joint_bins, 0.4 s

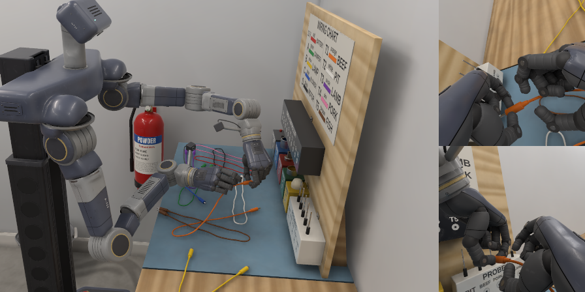R joints 19 25 -77 100 108 85 -59, 538 -69 173, 95 5 -32, 25 -72 64, 11, tips 17 29 106, 18 66 108, 6 43 74, -10 40 66, -21 39 60. L joints 12 87 -77 64 91 -66 -17, 571 -57 161, -1 3 -100, -40 92 4, 0, tips 18 -36 105, 19 -57 107, 7 -45 62, -10 -43 56, -22 -42 51. Torso joints 559. Base. Camera 468 -1156 786, 0 91 -41, 100 3 7

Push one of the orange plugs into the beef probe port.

128 129 131 121 129 123 135 29 128 128 128 128 128 128 128 128 128 128 128 128 128 128 128 128 128 128 128 128 128 128 1 128 128 128 128 128 128 128 128 128 128 128 128 128 128 128 128 128 128 128
